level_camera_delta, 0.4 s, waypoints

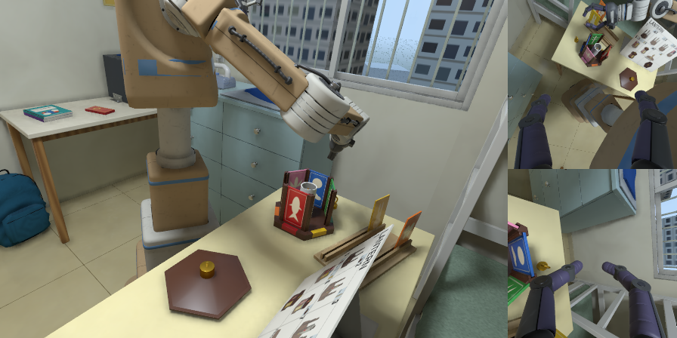R 309 350 891, 27 55 79, 49 -79 38, 29, tips 0 -23 146, 0 23 146. L -18 76 1058, 30 87 -39, -24 -33 -91, 126, tips 0 75 146, 0 -74 147. Base. Camera 597, 3 45 89, 100 -7 0

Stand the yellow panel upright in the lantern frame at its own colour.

R532513473516541528499t500499499i500500501 L500500500 B500500500
